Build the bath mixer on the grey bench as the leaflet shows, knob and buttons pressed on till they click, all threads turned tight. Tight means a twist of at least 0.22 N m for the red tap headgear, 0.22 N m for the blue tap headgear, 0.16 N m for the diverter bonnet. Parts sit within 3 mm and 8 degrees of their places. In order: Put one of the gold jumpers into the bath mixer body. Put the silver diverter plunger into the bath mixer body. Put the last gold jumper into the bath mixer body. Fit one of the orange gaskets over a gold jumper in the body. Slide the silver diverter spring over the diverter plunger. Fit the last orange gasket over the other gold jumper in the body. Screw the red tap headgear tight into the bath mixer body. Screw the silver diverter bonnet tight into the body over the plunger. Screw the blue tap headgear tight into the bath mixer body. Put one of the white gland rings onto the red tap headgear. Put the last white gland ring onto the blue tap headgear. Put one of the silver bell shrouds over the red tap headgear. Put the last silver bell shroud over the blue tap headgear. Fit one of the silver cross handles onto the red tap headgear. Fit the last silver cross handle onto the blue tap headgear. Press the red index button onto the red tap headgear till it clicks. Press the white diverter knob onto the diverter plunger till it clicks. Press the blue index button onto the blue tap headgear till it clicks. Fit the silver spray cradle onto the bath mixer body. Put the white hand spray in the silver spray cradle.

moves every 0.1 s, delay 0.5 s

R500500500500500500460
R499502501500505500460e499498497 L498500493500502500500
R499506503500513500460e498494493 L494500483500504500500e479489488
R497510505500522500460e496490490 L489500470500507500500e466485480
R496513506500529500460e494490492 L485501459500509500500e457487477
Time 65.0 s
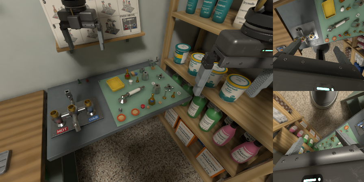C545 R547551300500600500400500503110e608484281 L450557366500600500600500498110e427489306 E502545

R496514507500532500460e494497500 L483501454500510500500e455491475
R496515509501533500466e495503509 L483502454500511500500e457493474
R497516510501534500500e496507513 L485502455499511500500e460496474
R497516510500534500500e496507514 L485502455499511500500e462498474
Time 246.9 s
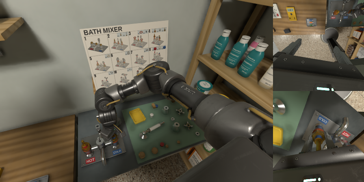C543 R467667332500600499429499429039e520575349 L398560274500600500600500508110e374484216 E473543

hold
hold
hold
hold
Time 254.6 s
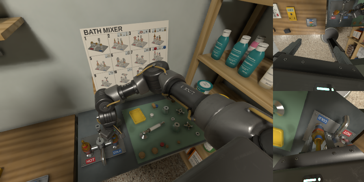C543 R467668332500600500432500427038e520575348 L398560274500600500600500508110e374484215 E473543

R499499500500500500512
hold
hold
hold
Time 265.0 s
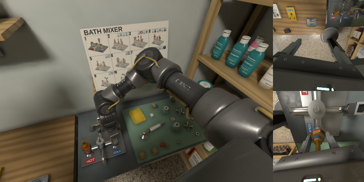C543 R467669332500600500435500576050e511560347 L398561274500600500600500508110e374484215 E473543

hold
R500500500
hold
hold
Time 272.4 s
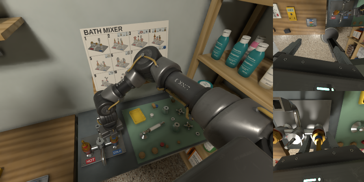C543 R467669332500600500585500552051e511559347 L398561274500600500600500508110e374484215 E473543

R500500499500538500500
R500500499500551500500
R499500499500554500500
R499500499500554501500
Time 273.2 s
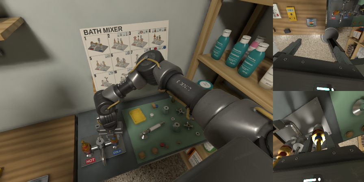C544 R467669332500600500599500488039e514565348 L398560274500600500600500508110e374484215 E473543

R498500500501554501500e504512499
R498500500501554501500e502508499
R498500500501554500500e501502500
R498500501501546500500
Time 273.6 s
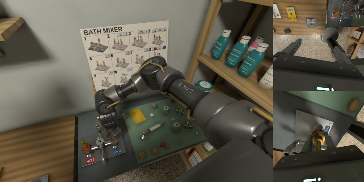C544 R467669332500600500560499420039e517571348 L398561274500600500600500508110e374484215 E473543

R498500501501534500500
R498500501501525500500e500503499
R498500501501519500500
R498500501501512500500
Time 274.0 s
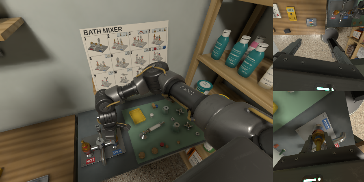C543 R467669332500600499476499403039e519574348 L398560274500600500600500508110e374484216 E473543

hold
hold
R500500500500500500500
hold
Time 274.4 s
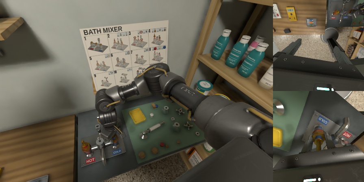C543 R467669332500600499447499415039e520576348 L398560274500600500600500508110e374484215 E473543

hold
hold
hold
R499500500500500500514
hold
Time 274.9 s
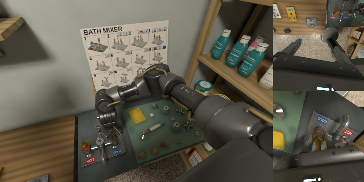C543 R467669332500600499444500417039e520576348 L398560274500600500600500508110e374484215 E473543

hold
hold
R500492501501501500500e499491502
R500479501501502500500e498476505
R501465503e497460507
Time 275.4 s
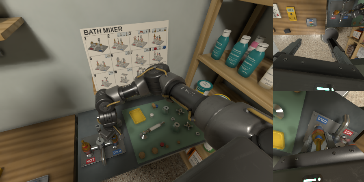C543 R467669332500600499444499417053e520576348 L398560274500600500600500508110e374484215 E473543

R504454504e502454508
R511450508e511450509
R520453514500499500500e522452510
R524464519499492500500e528463509
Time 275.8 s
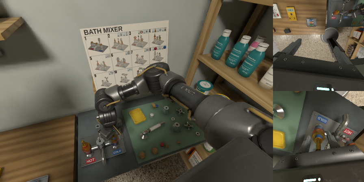C544 R467665332500600500443500418053e519571349 L398560274500600500600500508110e374484215 E473543

R525479520499481500500
R526492521500473499484
R529500523500470499500
R533506526500471500500
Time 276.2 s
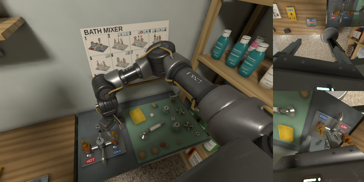C543 R472645336500600501443500418053e524551353 L398561274500600500600500508110e375484216 E473543

R538512529500471500500
R542516531500471500500e536502503
R544518529500471500500e537501502
R546518528500471500500
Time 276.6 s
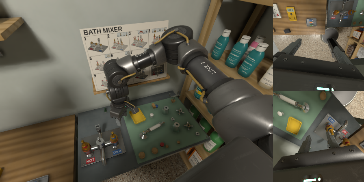C543 R483640345500600500475500403052e536544356 L398561274500600500600500508110e374484215 E473543

R546519525500471500500
R546519522501470500500
R547518520501470500500e540513496
R549518518500470500500e541517493
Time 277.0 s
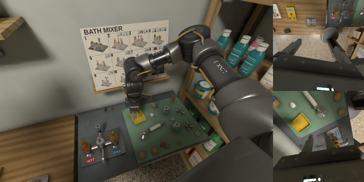C544 R502647359500600500523500403037e552545357 L398560274500600500600500508110e374484215 E473543

R551519515500470500500e540516492
R551519513500470500500e538517490
R551518512501470500500e537513488
R550518510501470500500e533512488
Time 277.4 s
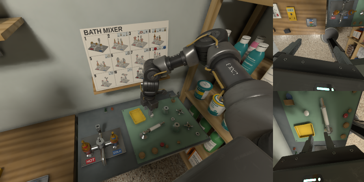C544 R520655368500600500558500418037e569550357 L398561274500600500600500508110e374484216 E473543

R546517510500470500500e528513488
R539518508500474500500
R530519506500481500500
R520521504501488499500
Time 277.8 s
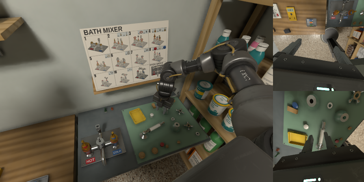C543 R544663375500600500590500456037e586556352 L398560274500600500600500508110e374484215 E473543

R511522503
R504517501500499500500
R501508500
hold
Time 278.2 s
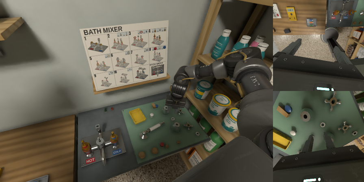C543 R559670378500600500599500486037e595561348 L398560274500600500600500508110e374484215 E473543

hold
hold
hold
hold
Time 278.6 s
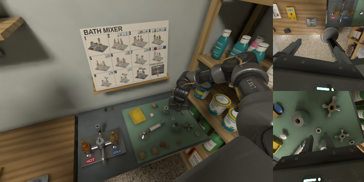C544 R562677378500600500600500491037e594564348 L398560274500600500600500508110e374484215 E473543

R500510500
R500520500
R500523499
R500521500
R500518500
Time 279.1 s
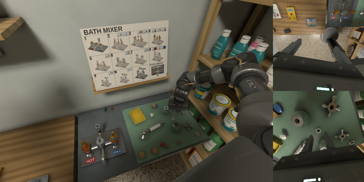C543 R562677378500600500600500491037e594564348 L398560274500600500600500508110e374484215 E473543

R499514500
R500508500
hold
hold
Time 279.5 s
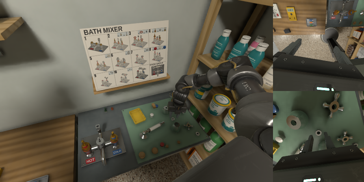C543 R562685378500600500600500491037e591570348 L398560274500600500600500508110e374484215 E473543

R500499500500500500478
hold
R500500500
hold
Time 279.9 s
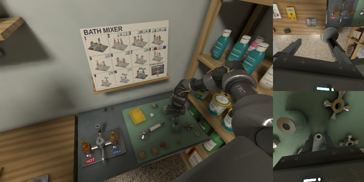C543 R562690378500600500600500490037e589573348 L398560274500600500600500508110e374484215 E473543

hold
hold
R495489497500500500490
R487478494
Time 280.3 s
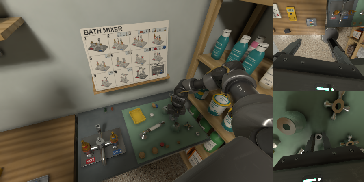C543 R562690379500600500600500490022e589573349 L398560274500600500600500508110e374484215 E473543

R473475489
R461478482
R454480479
R452480479
R453481479
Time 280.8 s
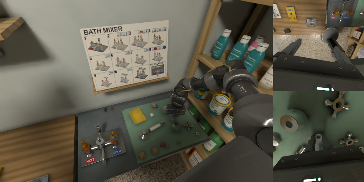C544 R559685377500600500600500490022e590570348 L398560274500600500600500508110e374484215 E473543

R453481480
R454481480500500500500e467492510
R453481479
R452480479
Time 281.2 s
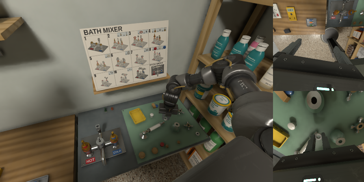C543 R541676369500600500600500490022e585567352 L398560274500600500600500508110e374484215 E473543

R453481479
R453480479
R453481479
R453481479e455491500
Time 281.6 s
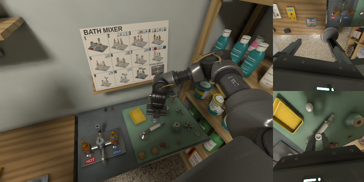C543 R521668360500600500600500490022e571564355 L398560274500600500600500508110e374484215 E473543

R452480479e453488498
R453480480e455487496
R454482479
R452480479e452484490 Le501500500
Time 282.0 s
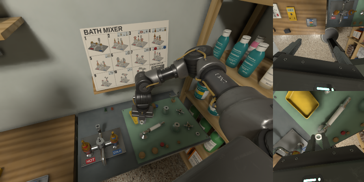C543 R501660351500600500600500490022e554561357 L398560274500600500600500508110e374484215 E473543

R454481479e451478487
R454480480
R453480479e455481481
R454481479e455479477
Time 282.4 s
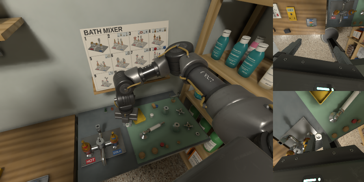C543 R478650341500600500600500490022e534557355 L398560274500600500600500508110e374484215 E473543

R453481480e457484475
R452486479e459491473
R454494479
R460511483
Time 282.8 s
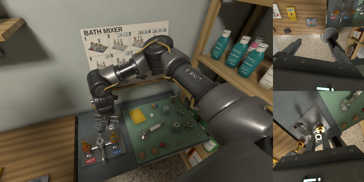C543 R460643333500600500600500490022e513549348 L398561274500600500600500508110e374484216 E473543

R468527487
R482531492
R494526498
R501514501
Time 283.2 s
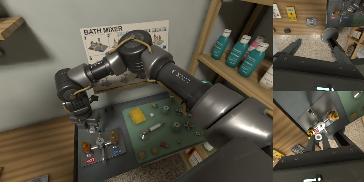C543 R438637323500600500600500490022e495543336 L398560274500600500600500508110e375484215 E473543

R502505500
hold
hold
hold
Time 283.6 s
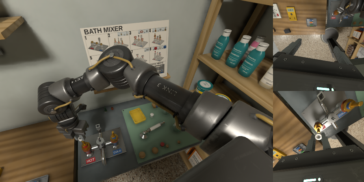C543 R431649320501600500600499490022e486552329 L398560274500600500600500508110e375484215 E473543

hold
hold
hold
hold
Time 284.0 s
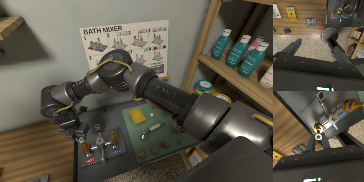C543 R431649320500600500600500490022e486553329 L398560274500600500600500508110e374484215 E473543

hold
hold
hold
hold
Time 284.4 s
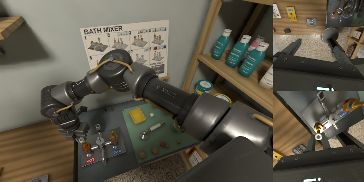C543 R431649320500600500600500490022e486553329 L398560274500600500600500508110e375484215 E473543

hold
R500501500
R500503500
R500505500
R500506500
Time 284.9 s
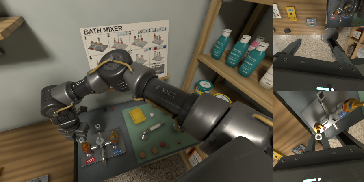C543 R431649320500600500600500490022e486553329 L398560274500600500600500508110e375484215 E473543

R500506500
R500506500
R500508500
R500507501
R500506501
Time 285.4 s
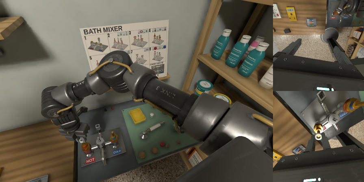C543 R431651320500600500600500491022e486555328 L398560274500600500600500508110e375484215 E473543

R500505500
R500505500
R500506500
R500506501
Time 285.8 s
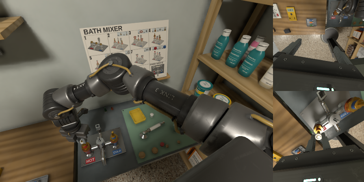C543 R431653320500600500600500491022e485557328 L398560274500600500600500508110e375484215 E473543

R500505500
R500505500
R500506500
R500506500
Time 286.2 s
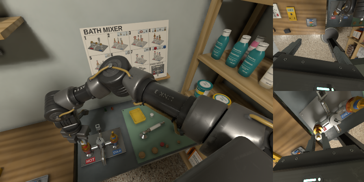C543 R431656320500600500600500491022e485558328 L398560274500600500600500508110e375484215 E473543

R500505500
R500504500
hold
hold
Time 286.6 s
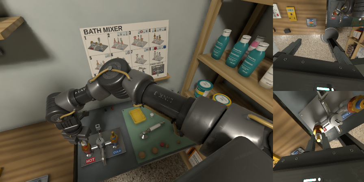C543 R431658320500600500600500490022e485560327 L398560274500600500600500508110e375484215 E473543

R500500500
hold
hold
hold
hold
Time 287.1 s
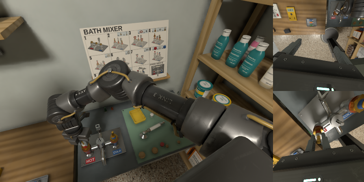C543 R431660320500600500600500491022e484561327 L398560274500600500600500508110e374484215 E473543

hold
hold
hold
R500500500500500500516
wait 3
R501497500
R501486500
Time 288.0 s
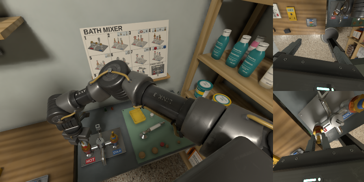C543 R431660320500600500600500490022e485561327 L398560274500600500600500508110e375484215 E473543

R504473501
R512462502
R523459504
R536469507499498500500
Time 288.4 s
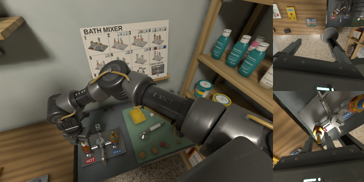C543 R431660320500600500600500491038e485561327 L398560274500600500600500508110e375484215 E473543

R547484508498495500500
R553498509497494500500e545492531
R554507510497494500500e545498527
R553511510497495500500e545504523
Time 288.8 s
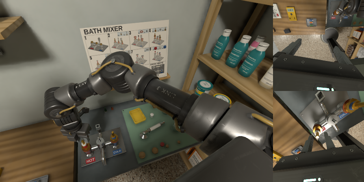C543 R435647321500600500600500491038e491550333 L398560274500600500600500508110e375484215 E473543

R554512509498495499500e546507521
R553512508498495499500
R553512508498495500500
R553512509498495500500
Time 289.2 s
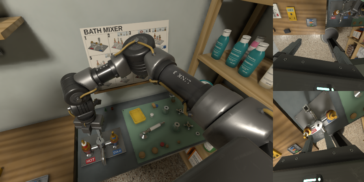C543 R454642324499600498600501497038e509547346 L398561274500600500600500508110e374484215 E473543

R554512510498495499500
R553512509498495499500
R552511509498495499500e548503504
R552511509498495500500e550501501
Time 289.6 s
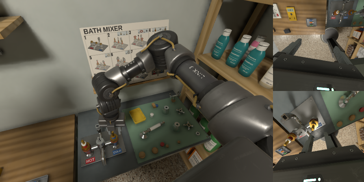C543 R480647329500600495600501506038e530549355 L398560274500600500600500508110e375483215 E473543

R553512509498496500500e551503498
R553512509498496499500e551506495
R553511509498495499500e551507491
R553511509498495499500
